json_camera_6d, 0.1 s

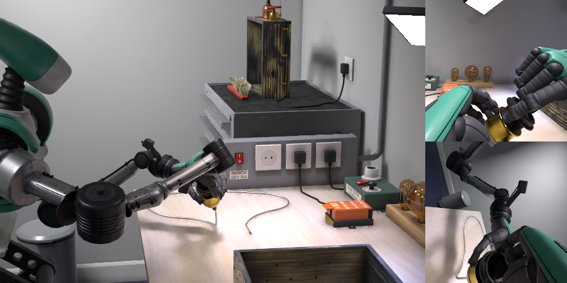R -16 114 1780, 24 62 74, -64 -47 61, 31, tips 15 15 124, 15 76 126, 6 45 62, -10 43 56, -22 42 51. L -7 137 1815, 40 72 -57, -90 43 -8, 40, tips 16 -19 124, 21 -73 126, 4 -75 125, -12 -68 122, -28 -70 109. Camera 1455, 0 -97 -24
{"right": {"position": [-0.016, 0.114, 1.780], "rotation": [-0.728, 0.623, -0.287, -0.641, -0.471, 0.605], "gripper": 0.031, "thumb": [0.015, 0.015, 0.124], "index": [0.015, 0.076, 0.126], "middle": [0.006, 0.045, 0.062], "ring": [-0.010, 0.043, 0.056], "little": [-0.022, 0.042, 0.051]}, "left": {"position": [-0.007, 0.137, 1.815], "rotation": [-0.181, -0.545, -0.819, -0.901, 0.426, -0.085], "gripper": 0.040, "thumb": [0.016, -0.019, 0.124], "index": [0.021, -0.073, 0.126], "middle": [0.004, -0.075, 0.125], "ring": [-0.012, -0.068, 0.122], "little": [-0.028, -0.070, 0.109]}}

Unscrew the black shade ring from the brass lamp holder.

{"right": {"position": [-0.017, 0.114, 1.780], "rotation": [-0.343, 0.770, -0.538, -0.908, -0.125, 0.400], "gripper": 0.015, "thumb": [0.016, 0.026, 0.123], "index": [0.016, 0.066, 0.124], "middle": [0.007, 0.044, 0.063], "ring": [-0.010, 0.043, 0.056], "little": [-0.021, 0.041, 0.052]}, "left": {"position": [-0.008, 0.137, 1.815], "rotation": [-0.181, -0.545, -0.818, -0.901, 0.426, -0.085], "gripper": 0.025, "thumb": [0.017, -0.039, 0.120], "index": [0.021, -0.060, 0.122], "middle": [0.004, -0.069, 0.124], "ring": [-0.012, -0.068, 0.122], "little": [-0.028, -0.069, 0.109]}}
